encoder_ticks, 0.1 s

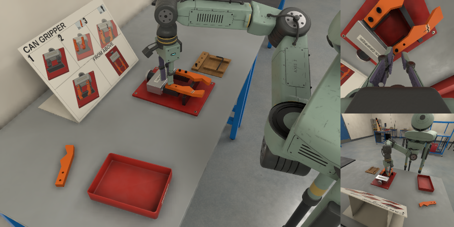R joints 68 114 -80 101 116 -94 152, 686 -102 101, 0 0 -100, -91 42 0, 22. Torso joints 591. Base. Camera 185 507 712, 45 -55 -71, -79 -62 -2
2823,3350,1140,3202,3367,974,3773,22,591,0,0,2048

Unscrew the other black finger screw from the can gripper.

2824,3346,1139,3205,3365,977,3773,22,591,0,0,2048
